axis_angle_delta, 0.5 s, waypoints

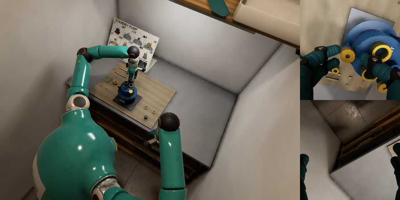R 325 -180 358, 0 0 -100, 0 100 0, 126, tips 0 -75 146, 12 74 147, -12 74 147. L 465 355 187, 0 0 -100, -72 -70 0, 30, tips 0 23 145, 12 -23 146, -12 -24 146. Base. Camera 72 -377 1145, 36 45 -82, 87 -49 11

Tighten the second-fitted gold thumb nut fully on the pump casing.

right position: 0.0 0.0 0.0
left position: 0.0 0.0 1.7; gripper: 3.0; thumb: 0.0 0.0 -0.1; index: 0.0 0.0 0.0; middle: 0.0 0.1 0.0
base: 0.0 0.0 0.0
